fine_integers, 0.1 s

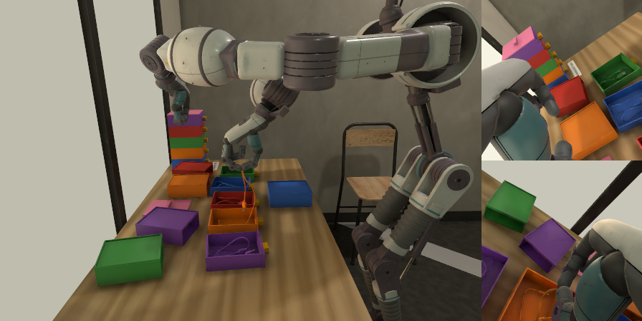R 617 314 197, -1 -1 -100, 100 0 -1, 0, tips 24 49 134, 28 65 136, 9 55 83. L 819 139 305, 0 0 -100, 2 100 0, 24, tips 24 -27 133, 25 -89 136, 9 -54 93. Base. Camera 589 1196 509, 3 -95 -31, -100 -3 -3
61705,31447,19673,22190,22158,-203,0,2435,4854,13384,2816,6528,13572,891,5490,8283,81874,13925,30513,-248,-31381,27,2353,2393,-2749,13314,2478,-8880,13562,889,-5404,9312,0,0,0

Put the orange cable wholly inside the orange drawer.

60532,31293,16754,22093,22337,-147,0,2505,5249,13188,2870,6212,13377,892,5495,8234,81876,13929,30516,-250,-31380,23,2388,2398,-2683,13318,2462,-8883,13554,890,-5405,9324,6,-4,-2
